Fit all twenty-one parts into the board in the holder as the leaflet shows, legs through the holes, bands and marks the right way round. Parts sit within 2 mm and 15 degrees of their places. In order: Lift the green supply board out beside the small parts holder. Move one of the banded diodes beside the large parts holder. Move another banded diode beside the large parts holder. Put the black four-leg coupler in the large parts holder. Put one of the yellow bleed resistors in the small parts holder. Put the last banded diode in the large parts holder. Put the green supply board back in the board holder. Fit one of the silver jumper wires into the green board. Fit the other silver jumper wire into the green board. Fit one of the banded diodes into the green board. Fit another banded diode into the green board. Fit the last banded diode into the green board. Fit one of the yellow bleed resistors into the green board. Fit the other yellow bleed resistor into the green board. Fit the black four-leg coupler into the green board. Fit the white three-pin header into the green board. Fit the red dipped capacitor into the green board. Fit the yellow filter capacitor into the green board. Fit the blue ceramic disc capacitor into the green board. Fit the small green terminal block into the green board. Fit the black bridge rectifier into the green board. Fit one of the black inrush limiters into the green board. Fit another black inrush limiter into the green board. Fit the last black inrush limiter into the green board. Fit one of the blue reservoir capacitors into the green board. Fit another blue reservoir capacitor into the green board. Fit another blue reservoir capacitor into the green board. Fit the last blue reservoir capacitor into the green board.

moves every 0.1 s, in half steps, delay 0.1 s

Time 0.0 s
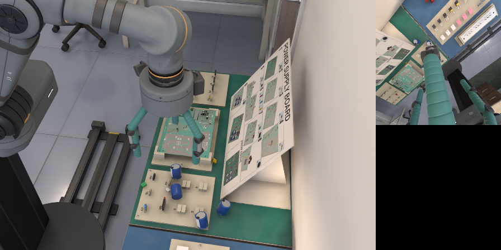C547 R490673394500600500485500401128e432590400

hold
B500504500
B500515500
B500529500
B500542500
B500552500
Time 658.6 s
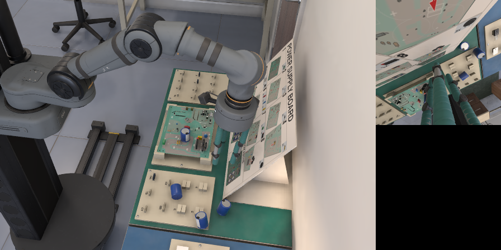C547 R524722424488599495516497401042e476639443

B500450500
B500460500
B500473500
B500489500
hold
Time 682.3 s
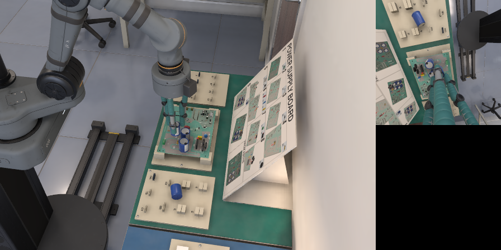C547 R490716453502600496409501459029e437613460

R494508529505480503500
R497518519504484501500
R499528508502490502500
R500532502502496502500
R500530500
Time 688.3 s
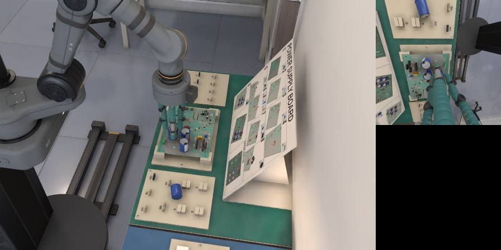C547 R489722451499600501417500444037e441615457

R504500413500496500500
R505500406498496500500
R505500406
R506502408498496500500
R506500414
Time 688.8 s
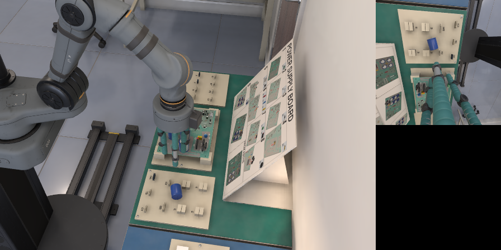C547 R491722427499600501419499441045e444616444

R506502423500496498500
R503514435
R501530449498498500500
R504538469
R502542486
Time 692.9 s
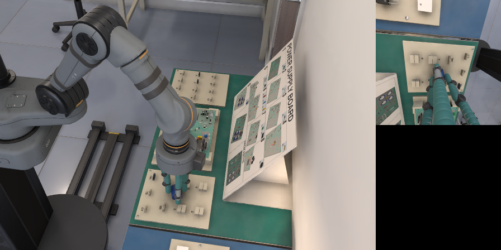C547 R492737407498600499421498438035e455623428

R500502500
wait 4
R500500500
hold
R500496500
R500494500
R500492500
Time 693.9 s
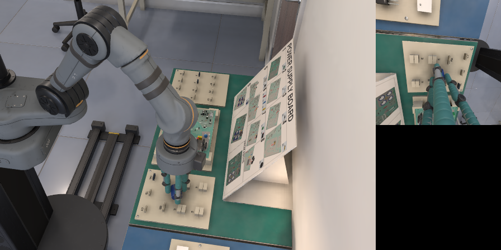C547 R492736407498600499421498438035e455623428

R500492500
R500490500500498500500
R500488500500494500500
R498492500500488500500
R496496501500484500500
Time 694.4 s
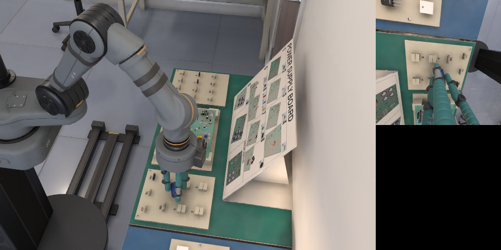C547 R492734407498600499423498436035e453622428

R494500503500478500500
R494500503500472500500
R492500501500468500500
R488500502500466500500
R488498502500466500500
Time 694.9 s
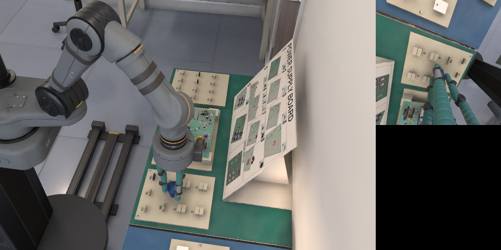C547 R490734408498600498442498418035e452621429

R488498504500466500500
R490500503502466500500
R488500502502464500500
R488500502500464502500
R488500504500466502500
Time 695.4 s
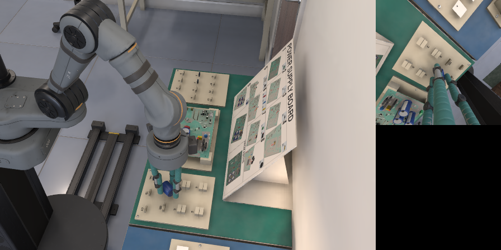C547 R487733408499600499473499404035e449619428

R490500503500470500500
R490500503500472500500
R492500501500474500500
R494500501500476500500
R496500501500480500500
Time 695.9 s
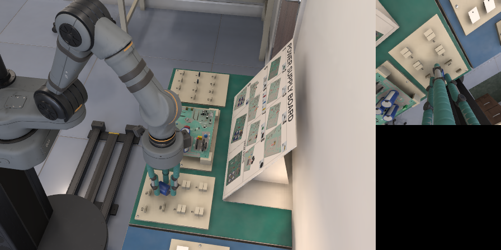C547 R484733409499600498501498400035e447618428

R498500500500484500500
R498502502500488500500
R498506502500490500500
R498510500
R500512500
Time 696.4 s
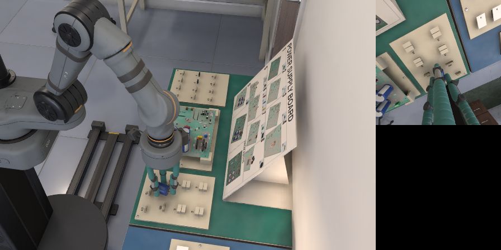C547 R484734409500600498514498401035e447617428

R500508500
R500504500
hold
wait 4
R500498498
R497498496
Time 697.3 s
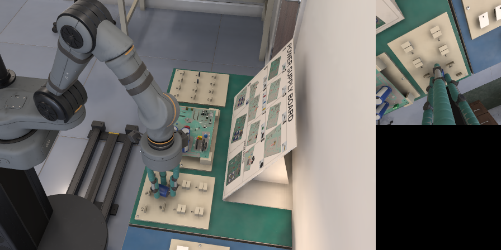C547 R484736409500600498514498401035e448618427

R497502496500498500500
R500506498
R500506500
R500504500
hold
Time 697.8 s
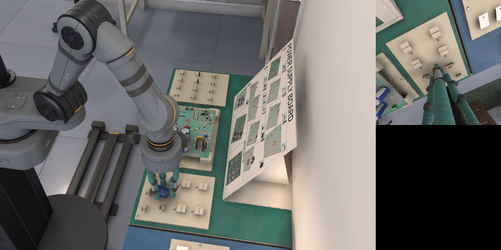C547 R484737408500600498515498401035e448618427

R500500500
hold
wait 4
R500500500500500500510
R500500500500500500509
hold
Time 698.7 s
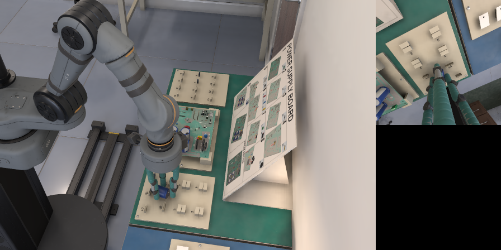C547 R484737409500600498515498401036e448618427

hold
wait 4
R500498500
R500494500
R500492500
R500490500
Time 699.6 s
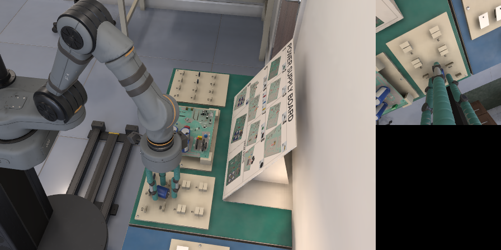C547 R484736409500600498515498401044e448618427

R500482500
R500474500
R500476500500508498500
R500484500500516498500
R500490500500522498500
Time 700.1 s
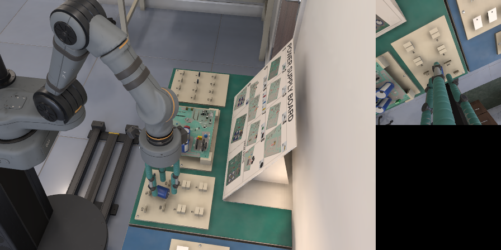C547 R484731408501600498512498401044e444616428

R502494500499528496500
R500496500501534494500
R500496500501536494507
R500496500501536496500
R500496502501536496500
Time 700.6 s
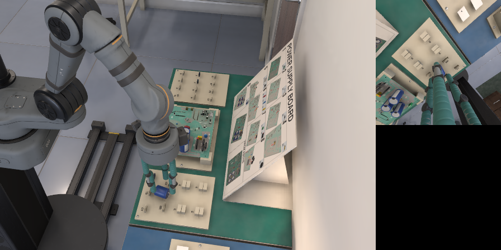C547 R484729408504600498484499401045e442615430

R500496500501536494500
R498496500501534494500
R498498500501534496500
R500498500501536494500
R500498500501536494500
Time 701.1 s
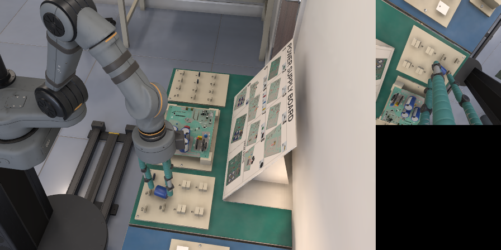C547 R483728408508600497452501412051e440614432

R498498500503536494500
R500498500503536494500
R500498500503534495500
R500498500503534495500
R500498500505536493500
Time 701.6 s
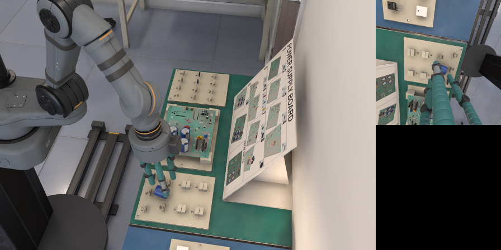C547 R483727409513599496425507434051e438614434

R498498500505536493500
R498498500505536493500
R500498500505536493500
R500498500505534493500
R500498500505534495500
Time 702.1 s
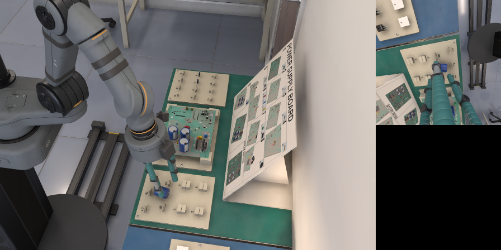C547 R483727409517598496408515465051e435613436

R498500500505536495500
R500500500505534493500
R500498500507534493500
R498498502507534493500
R498500500507534493500
